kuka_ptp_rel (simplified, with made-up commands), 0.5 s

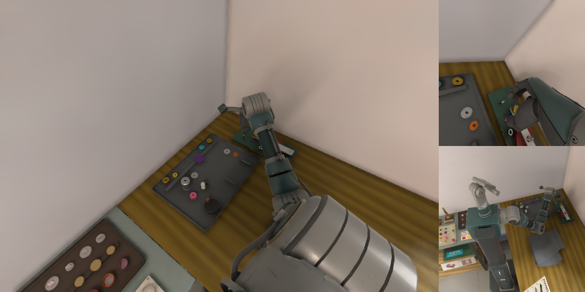R joints 8 31 32 96 11 -82 17, 456 -564 122, -1 -3 -100, 69 -73 2, 35, tips 15 22 125, 24 72 125, 6 72 125, -10 40 66, -22 39 60. Torso joints 764. Base. Head -46 48. Camera 107 -62 683, 47 -48 -75, -72 -70 0

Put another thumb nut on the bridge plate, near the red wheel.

PTP_REL {A1 -3.39, A2 1.29, A3 -2.11, A4 3.40, A5 12.84, A6 2.28, A7 -13.87}
